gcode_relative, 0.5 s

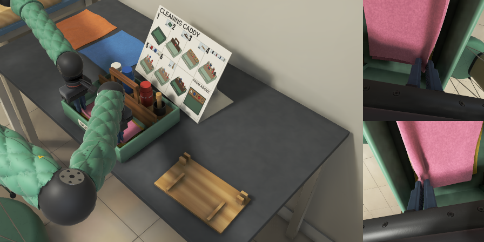R 518 -475 851, 0 0 -100, 100 -4 0, 4. L 525 -252 852, 0 0 -100, -100 4 0, 11. Base. Camera -30 -1273 1929, 51 46 -72, 67 -74 0

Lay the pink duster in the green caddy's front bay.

T1 G91 G1 X0.0 Y0.0 Z0.0 A0.0 B0.0 C0.0 S20.5
T2 G91 G1 X0.0 Y0.0 Z0.0 A0.0 B0.0 C0.0 S20.4
